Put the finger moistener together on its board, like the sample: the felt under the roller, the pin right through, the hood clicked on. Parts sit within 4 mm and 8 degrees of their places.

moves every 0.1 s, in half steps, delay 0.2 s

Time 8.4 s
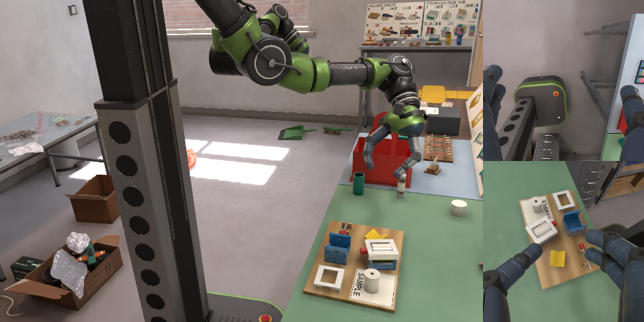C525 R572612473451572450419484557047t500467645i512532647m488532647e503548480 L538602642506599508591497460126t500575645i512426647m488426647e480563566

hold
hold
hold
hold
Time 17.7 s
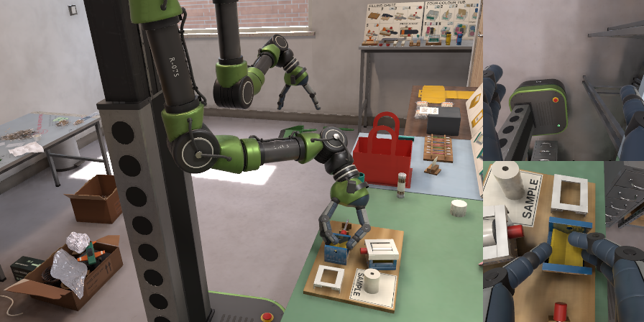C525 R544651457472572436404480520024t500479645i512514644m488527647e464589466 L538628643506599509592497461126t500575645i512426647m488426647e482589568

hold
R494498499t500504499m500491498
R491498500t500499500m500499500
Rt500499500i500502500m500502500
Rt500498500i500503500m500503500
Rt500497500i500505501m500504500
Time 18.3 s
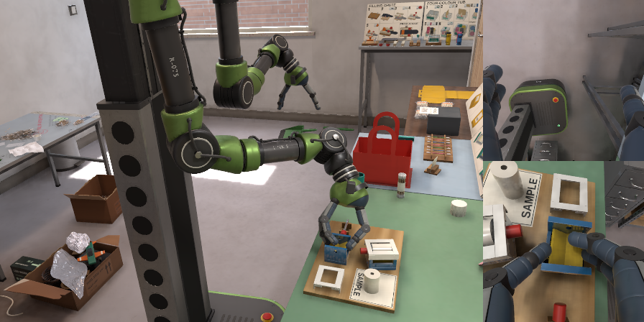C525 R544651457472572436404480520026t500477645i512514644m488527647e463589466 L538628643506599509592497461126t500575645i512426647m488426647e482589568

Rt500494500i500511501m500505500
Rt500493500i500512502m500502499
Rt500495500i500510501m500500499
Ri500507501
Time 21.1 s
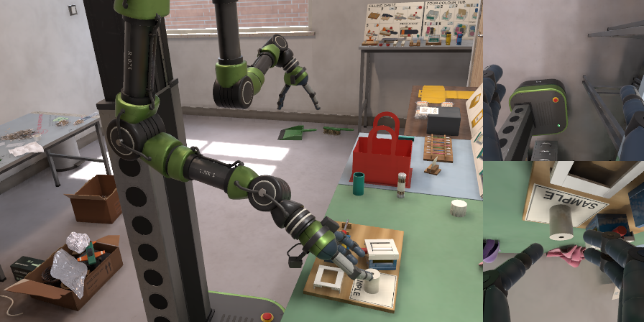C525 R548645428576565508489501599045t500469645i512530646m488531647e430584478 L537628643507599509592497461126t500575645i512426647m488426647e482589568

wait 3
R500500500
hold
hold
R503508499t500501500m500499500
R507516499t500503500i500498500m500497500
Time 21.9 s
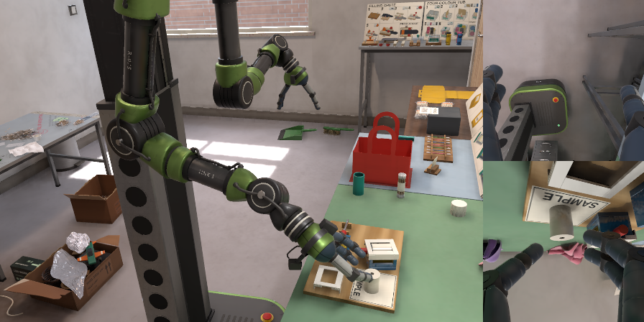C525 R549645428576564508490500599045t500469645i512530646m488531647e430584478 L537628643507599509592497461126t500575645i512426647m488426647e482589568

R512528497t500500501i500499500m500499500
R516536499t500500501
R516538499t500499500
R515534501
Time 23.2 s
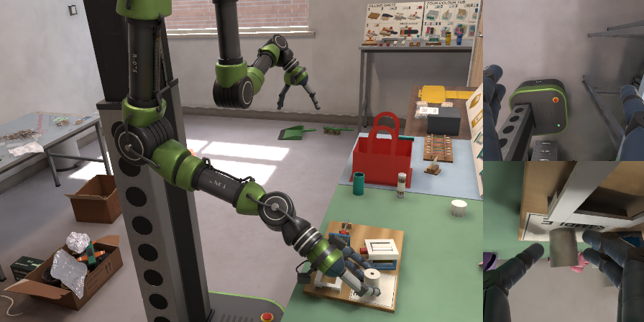C525 R553654427576564508490500599041t500471645i512528646m488529647e436586474 L537628643507599509592497461126t500575645i512426647m488426647e482589568

Rt500505500i500495500m500495500
Rt500499500i500495500m500495500
Rt500501500i500499500m500499500
Rt500506498i500498499m500496499
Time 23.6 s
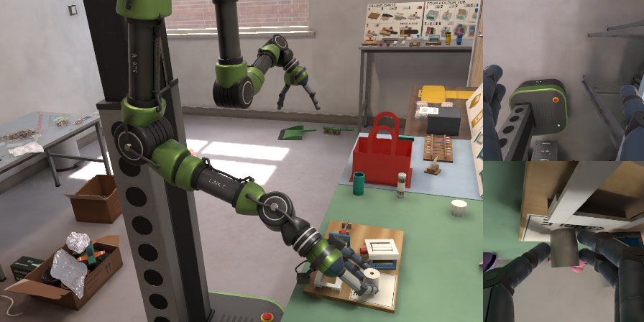C525 R552654428576564508490500599028t500477646i512522646m488523647e436586475 L537628643507599509592497461126t500575645i512426647m488426647e482589568

Rt500511496i500494498m500493497
Rt500513496i500493498m500491497
R498498499i500491497m500489496
Rm500489497
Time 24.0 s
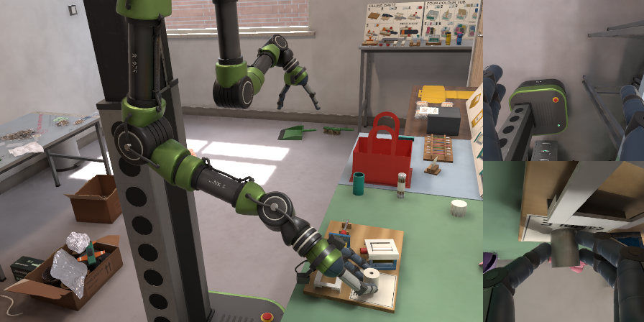C525 R552655428576564508490500599025t500479644i512521646m488523646e436586475 L537628643507599509592497461126t500575645i512426647m488426647e482589568

hold
Ri500492498
hold
R498494499499500502500
R500486500498498504500
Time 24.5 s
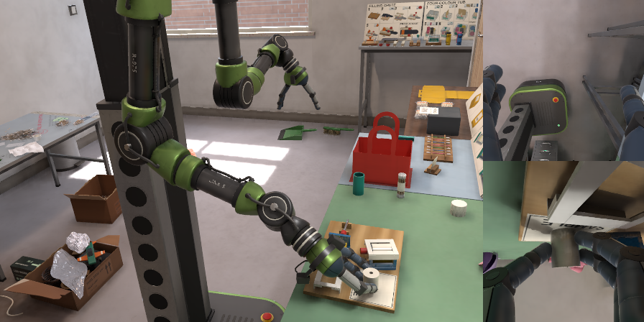C525 R552654428576564508490500599024t500480645i512520646m488522646e436586475 L537628643507599509592497461126t500575645i512426647m488426647e482589568

R499474502493494510500
R499460506485486522500
R497450516474476536500
R494446526465466552500
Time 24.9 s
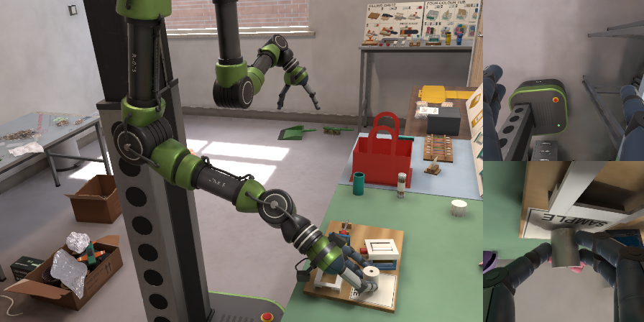C525 R552652428574567507488502599024t500480645i512520646m488522646e435586475 L537628643507599509592497461126t500575645i512426647m488426647e482589568

R490448540458458562500
R489452552452454568500
R485458564450452569500
R482464571449452571500
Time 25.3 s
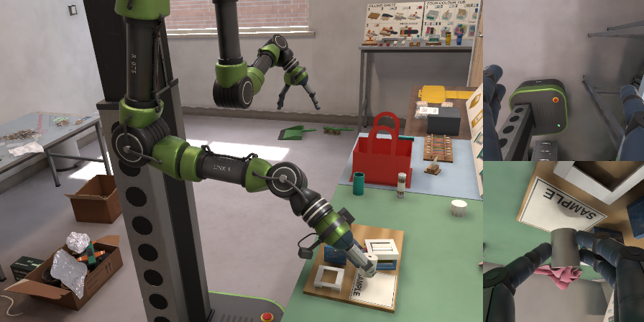C525 R551645431555584505471514595024t500480645i512520646m488522646e435586472 L537628643507599509592497461126t500575645i512426647m488426647e482589568

R480470575449454571500
R480478575449454571500
R481486573450454574500
R483496569450452574500
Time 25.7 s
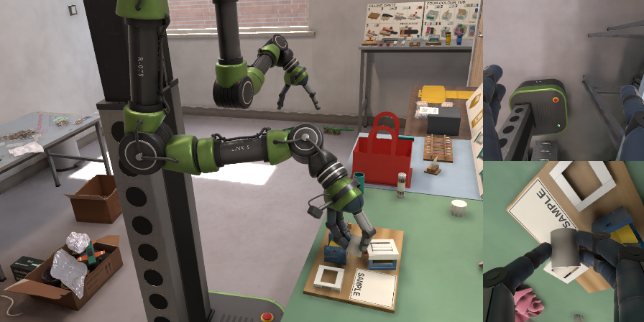C525 R548639442519597488440521577024t500480645i512520646m488522646e441588465 L537628643507599509592497461126t500575645i512426647m488426647e482589568

R485506559451454572500
R489514548453456566500
R491518533460464556500
R494516522471472544500
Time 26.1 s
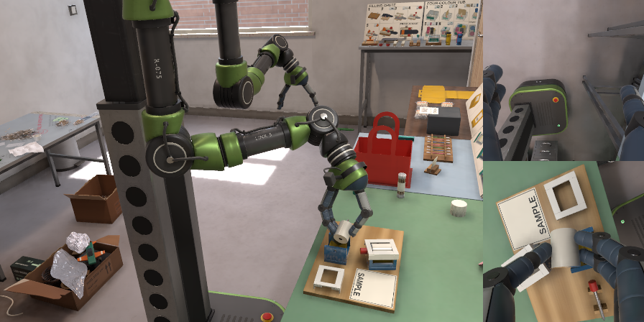C525 R544639453483588456413508549024t500480645i512520646m488522646e456589464 L537628643506599509592498461126t500575645i512426647m488426647e482589568

R495512511483482527500
R497506505491490514500
hold
hold
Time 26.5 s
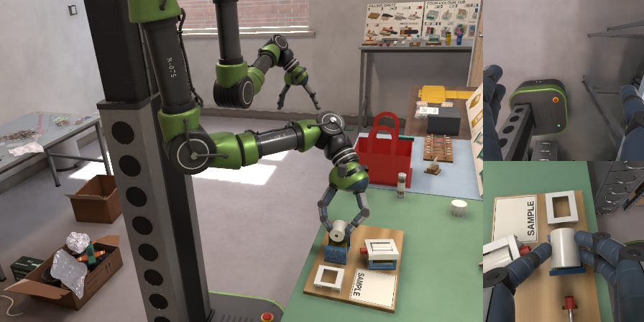C525 R543641457472574439407493535024t500480645i512520646m488522646e462589466 L538628643506599509592498461126t500575645i512426647m488426647e482589568

hold
R496500498501502498500
R497504496
R497508496
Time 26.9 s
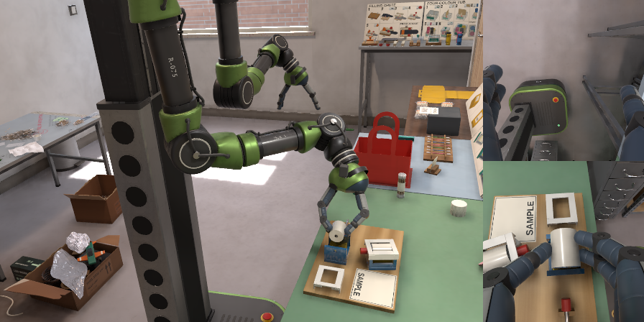C525 R543641457471573438406493534024t500480645i512520646m488522646e462589466 L537628643506599509592497461126t500575645i512426647m488426647e482589568

R497512496
R498518499
R498524499
R498528499
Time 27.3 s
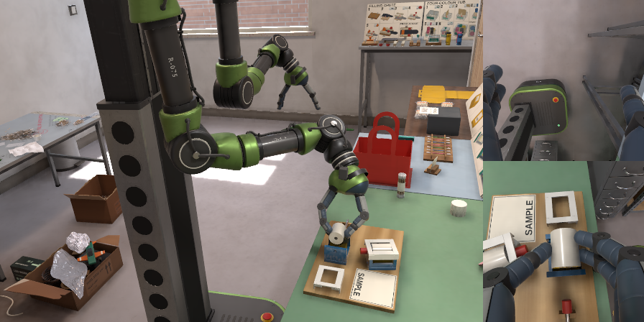C525 R543643456471573438407493535024t500480645i512520646m488522646e463589466 L537628643506599509592497461126t500575645i512426647m488426647e482589568

R498530499501500498500
R498526499
R498518499
R498510499
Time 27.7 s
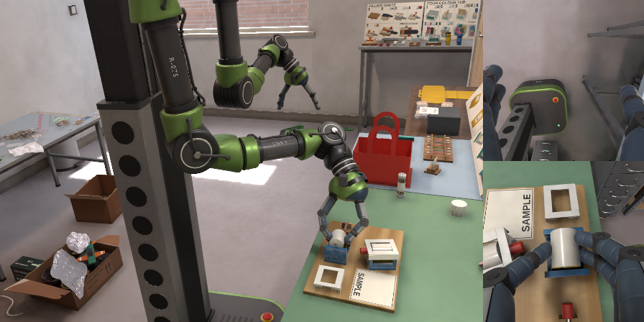C525 R543648456472573438407493535024t500480645i512520646m488522646e463589466 L537628643506599509592497461126t500575645i512426647m488426647e482589568

hold
hold
hold
R496498500t500508498i500494498m500492498
Rt500503499i500498499m500497499
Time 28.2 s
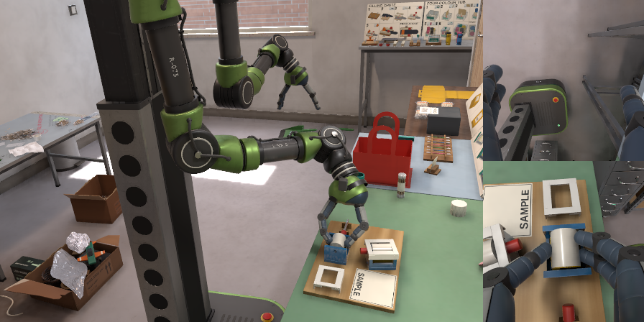C525 R543649456472573438407493535024t500480645i512520646m488522646e463589466 L537628643506599509592497461126t500575645i512426647m488426647e482589568

Rt500499500i500501500m500501500
Rt500498500i500502500m500502500
Rt500497500i500503500m500503500
Rt500496500i500505500m500504500
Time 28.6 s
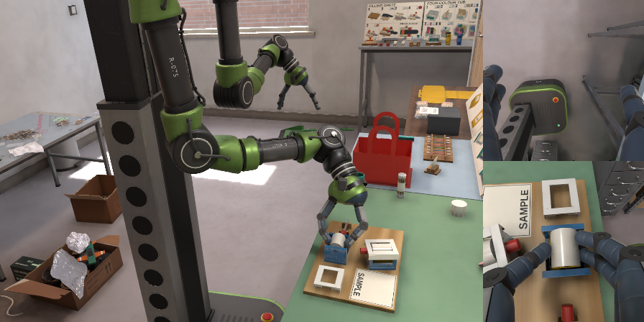C525 R543649457472574438407493535028t500478645i512521646m488524646e463589466 L537628643506599509592497461126t500575645i512426647m488426647e482589568

Rt500495500i500505500m500504500
Rt500496500m500502500
R496498498t500497500i500503500
R496492498
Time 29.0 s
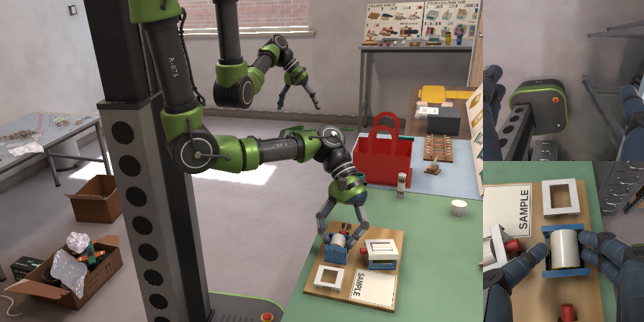C525 R543649457472573438407493535037t500473645i512526646m488528647e463589466 L537628643506599509592497461126t500575645i512426647m488426647e482589568

R498484499
R499470506500496500500
R503458517500492500500
R509460537502482501500
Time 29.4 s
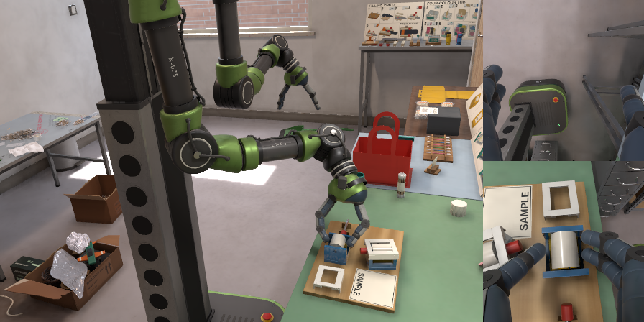C525 R543647457472574438406493535039t500471645i512528646m488528647e463589466 L537628643506599509592497461126t500575645i512426647m488426647e482589568

R517470559504472502500
R521494574503466504500
R522516579505462504500
R518530566504466502500
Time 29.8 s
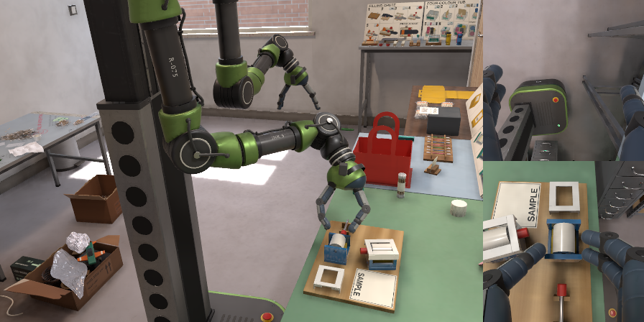C525 R545642465480574436403492522039t500471645i512528646m488528647e463589466 L537628643506599509592497461126t500575645i512426647m488426647e482589568

R512532545504474502500
R506524525504484502500
hold
hold
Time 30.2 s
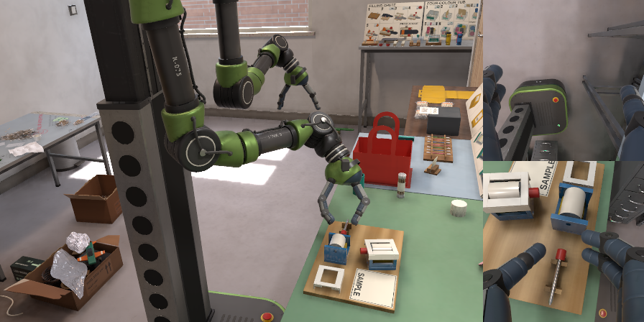C525 R548647474489575434401490505039t500471645i512528646m488528647e464589468 L537628643506599509592497461126t500575645i512426647m488426647e482589568

hold
R498500499501500498500
hold
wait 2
R497504496t500504500i500496500m500495500
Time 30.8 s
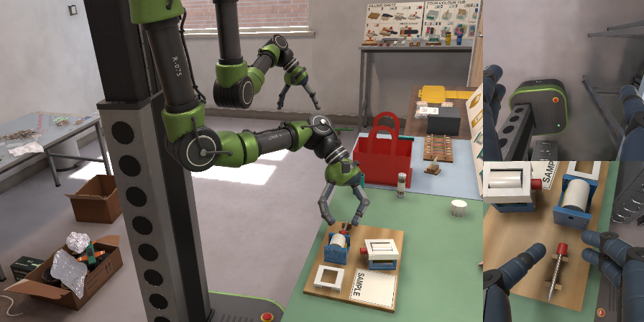C525 R549648474490575435401490504039t500471645i512528646m488528647e464589468 L537628643506599509592497461126t500575645i512426647m488426647e482589568

R497512492
R497526488m500495500
R496534485t500504500i500496500m500495500
R496534485t500504500m500496500
R496526489t500504500i500496500
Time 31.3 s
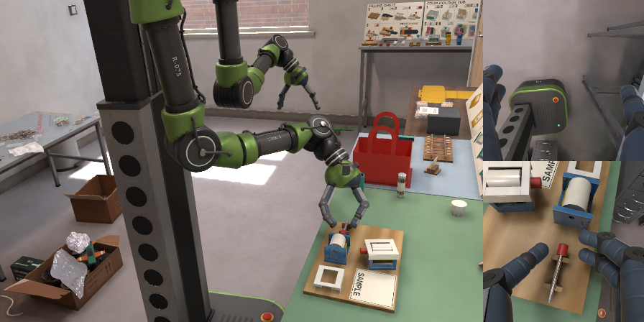C525 R549649474490575435401491504032t500475645i512524646m488524647e464589468 L537628643506599509592497461126t500575645i512426647m488426647e482589568

R497516492t500500501i500501500m500499500
Rt500503499i500498500m500497499
Rt500501500m500499500
Rt500504499m500497499
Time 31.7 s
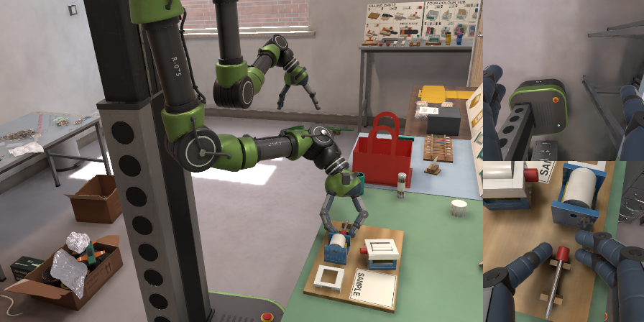C525 R548654472490575435401490504025t500478645i512522646m488520646e464589467 L537628643506599509592497461126t500575645i512426647m488426647e482589568

Rt500508498i500495499m500494499
Rt500499501i500499501m500501501
Rt500501500i500499500m500499500
R496498500t500502502i500497501m500497501
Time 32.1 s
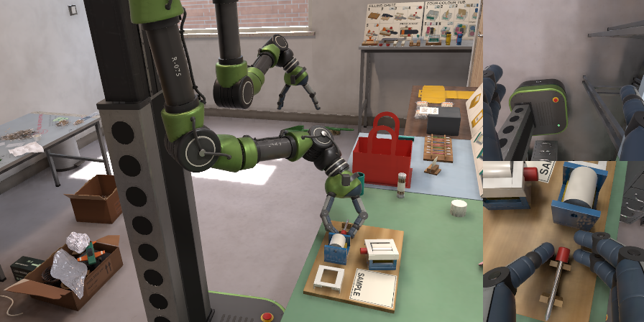C525 R548655472490575435401491504018t500482644i512519646m488517646e464589467 L537628643506599509592497461126t500575645i512426647m488426647e482589568

Ri500496500
Rt500504500i500496500m500496500
R500500500t500505500i500495500m500495500
Rt500501500i500496500m500495500
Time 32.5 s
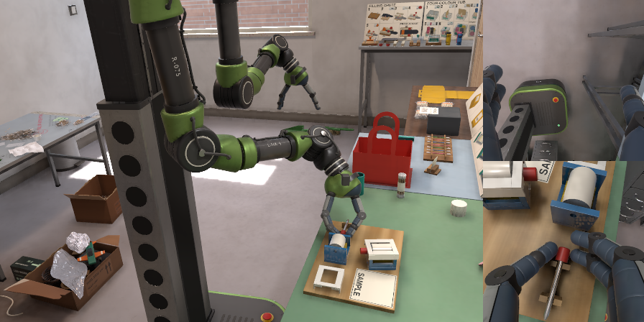C525 R548654472490575435401491504012t500485646i512515646m488513647e463589467 L537628643506599509592497461126t500575645i512426647m488426647e482589568

Ri500496500m500499500
Ri500495500m500500499
R501498498498500499500
Ri500495500
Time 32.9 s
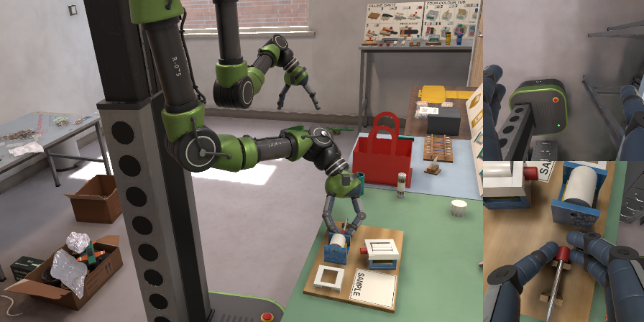C525 R548655472490575435401490504009t500486646i512511646m488512647e464589467 L537628643506599509592497461126t500575645i512426647m488426647e482589568

Ri500495500
R498500499t500506498i500498499m500496499
Rt500510495i500496497m500492497
Rt500514494i500494496m500489496
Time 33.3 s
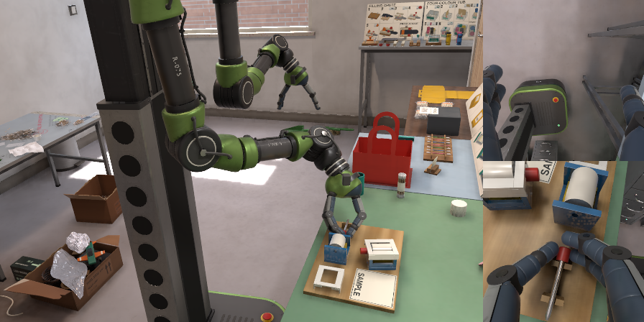C525 R549655472490575434401491504005t500487646i512505646m488513647e464589468 L537628643506599509592497461126t500575645i512426647m488426647e482589568

R498496499t500511495
R496488498m500488495
R495472497t500509496
R493446488499498497500
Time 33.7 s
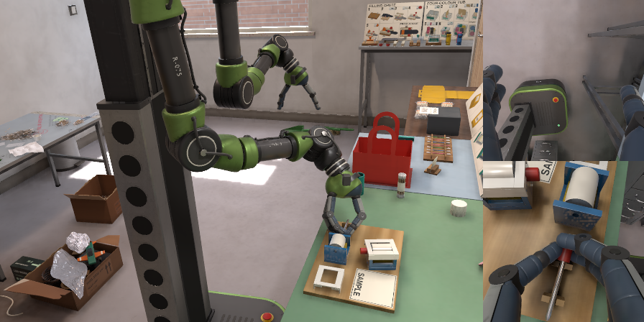C525 R549654472490575434401491504000t500490644i512501643m488513647e464589468 L538628643506599509592498461126t500575645i512426647m488426647e482589568

R487420472
R477406445499498493500
R466404418498500490500
R453424387496500489500
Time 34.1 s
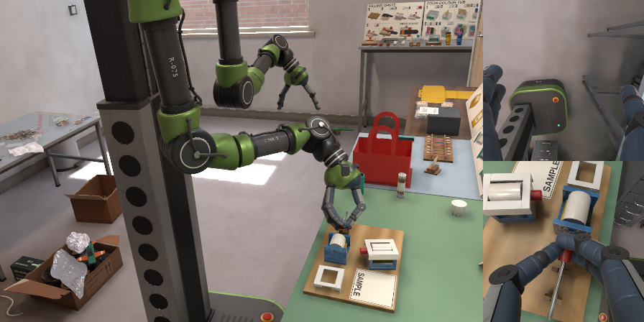C525 R547643468492575434400492503000t500490644i512501643m488513647e459589465 L537628643506599509592497461126t500575645i512426647m488426647e482589568

R448452367494500489500
R443490358493498488500
R445524364493498488500
R452558387493498488500
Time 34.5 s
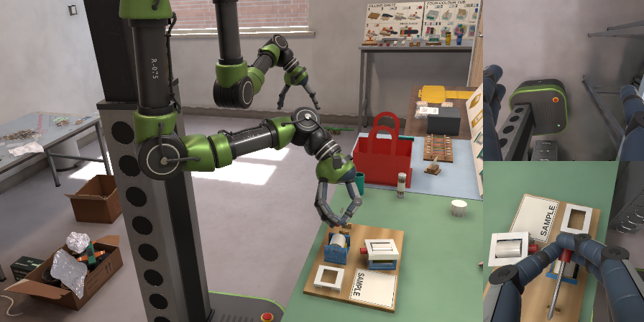C525 R540634448497574433400499503000t500490644i512501643m488513647e442588459 L537628643507599509592497461126t500575645i512426647m488426647e482589568

R461580413494498489500
R475580446495498491500t500508497m500486494
R485568471497498492500
R494542490
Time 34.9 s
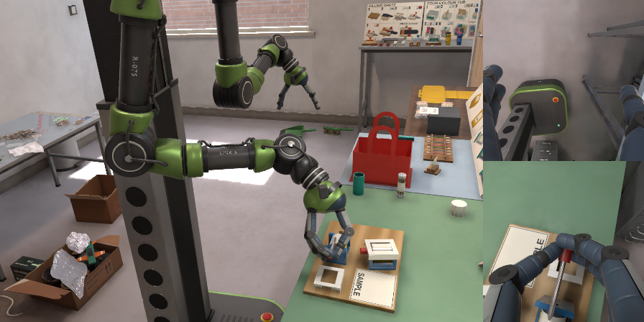C525 R533644432502572431400505503000t500490644i512501643m488513647e431586461 L537628643507599509592497461126t500575645i512426647m488426647e482589568

hold
hold
R498502499
hold
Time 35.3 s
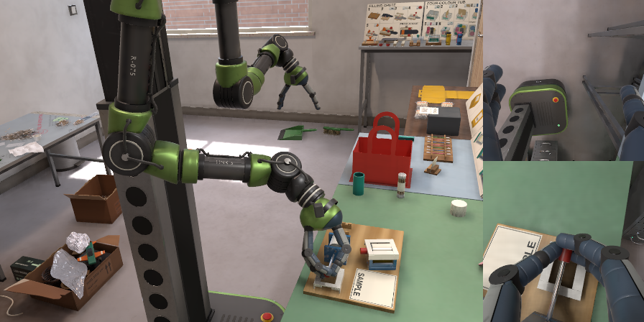C525 R533650431504571430400507502000t500490644i512501643m488513647e431586461 L537628643507599509592497461126t500575645i512426647m488426647e482589568

hold
R501498503503502499500
R502498505503504499500
R504498511
R504498515
R504500515
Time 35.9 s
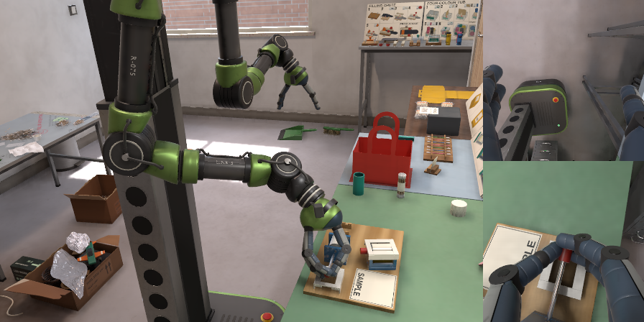C525 R533650431503572431400508503000t500490644i512501643m488513647e432586461 L537628643507599509592497461126t500575645i512426647m488426647e482589568

R503500512
hold
hold
hold
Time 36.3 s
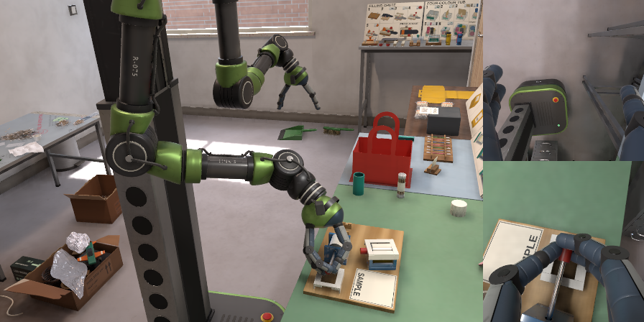C525 R534650434503572431400508504000t500490644i512501643m488513647e433586460 L537628643507599509592497461126t500575645i512426647m488426647e482589568

hold
R500498504503500499500
R502498510
R507498519504502497500t500507498m500485494
R510498527
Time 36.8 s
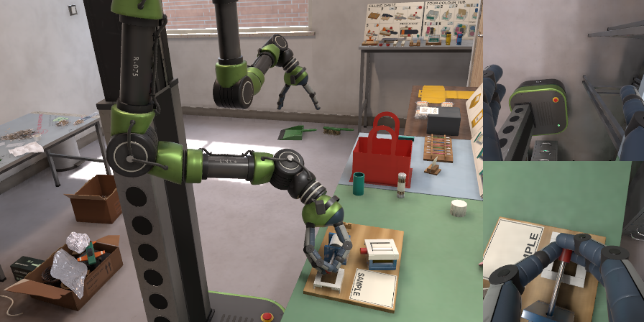C525 R534650435503573431400508504000t500490644i512501643m488513647e433586460 L537628643507599509592497461126t500575645i512426647m488426647e482589568

R512498535
R513498537
R513500537
R511500534
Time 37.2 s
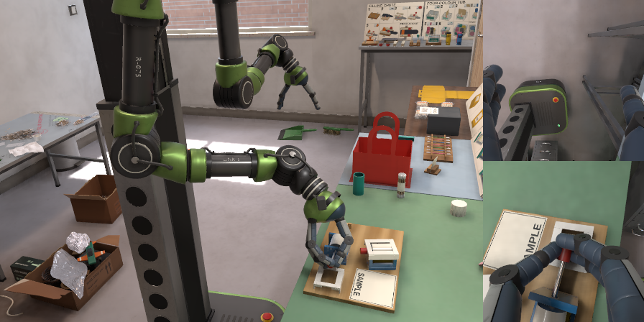C525 R536649440503573432401509505000t500490645i512501643m488513647e436587459 L537628643507599509592497461126t500575645i512426647m488426647e482589568

R510500527
R507500519
hold
hold
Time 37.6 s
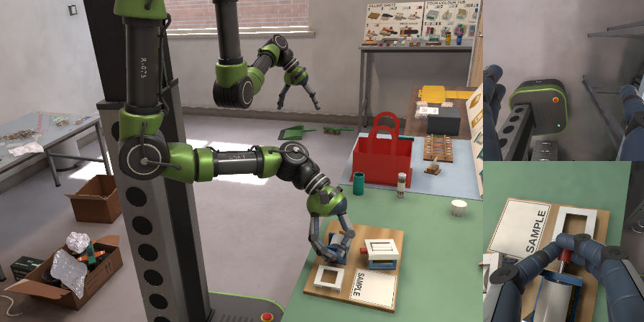C525 R538650444503573432401509505000t500490645i512501643m488513647e439587458 L537628643507599509592497461126t500575645i512426647m488426647e482589568

hold
R498498499
hold
hold
R496500498t500504499m500492497
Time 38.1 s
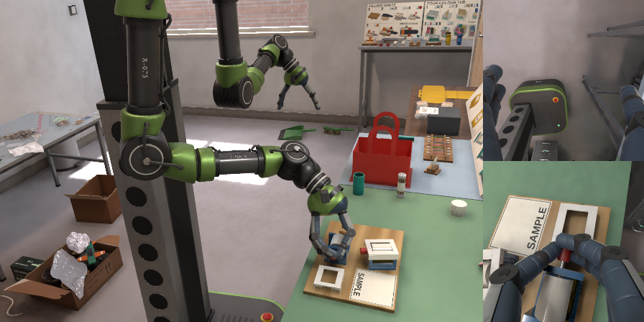C525 R538650445503573432400509505000t500490645i512501643m488513647e440587458 L537628643507599509592497461126t500575645i512426647m488426647e482589568

R496500500t500501500i500500501m500499500
Rt500499500i500502500m500502500
Rt500497500i500503500m500503500
Rt500496500i500505500m500503500
